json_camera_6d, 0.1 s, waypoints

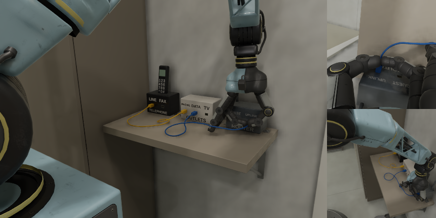R 251 51 826, 7 98 20, -89 -3 45, 0, tips 0 -12 157, 30 100 174, 0 8 159, -30 102 174. Camera 329, -3 -96 -29
{"arm": {"position": [0.251, 0.051, 0.826], "rotation": [-0.444, 0.215, -0.870, -0.893, -0.027, 0.449], "gripper": 0.000, "thumb": [0.000, -0.012, 0.157], "index": [0.030, 0.100, 0.174], "middle": [0.000, 0.008, 0.159], "ring": [-0.030, 0.102, 0.174]}}

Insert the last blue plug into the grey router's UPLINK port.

{"arm": {"position": [0.255, 0.048, 0.835], "rotation": [-0.439, 0.219, -0.872, -0.896, -0.026, 0.444], "gripper": 0.000, "thumb": [0.000, 0.003, 0.147], "index": [0.030, 0.100, 0.175], "middle": [0.000, -0.016, 0.142], "ring": [-0.030, 0.109, 0.170]}}
